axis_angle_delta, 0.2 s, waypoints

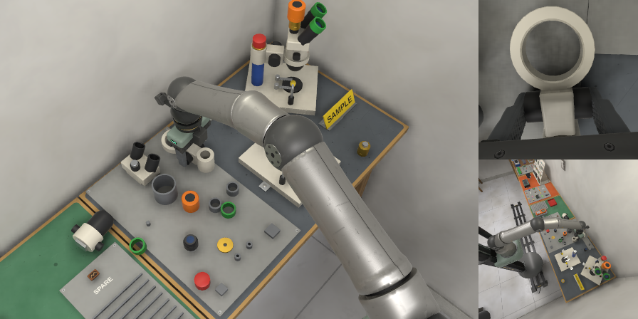R 712 -129 23, -1 0 -100, 11 -99 0, 63. Base. Camera 113 361 1118, 37 -42 -83, -74 -67 1

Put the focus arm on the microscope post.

position: 0.0 0.0 0.3; gripper: 5.4
base: 0.0 0.0 0.0
